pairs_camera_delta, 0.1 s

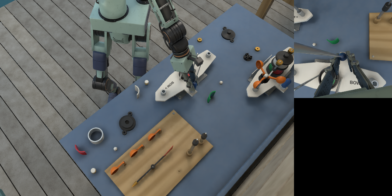R 200 -60 1050, 37 62 69, -49 76 -42, 23. Base. Camera 1004, 0 -47 -88

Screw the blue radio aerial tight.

position x=+1 y=-1 z=+3 rotation rx=+1.0 ry=+7.1 rz=+13.4 grip=-11 | base forward=+0 left=+0 turn_left=+0.0
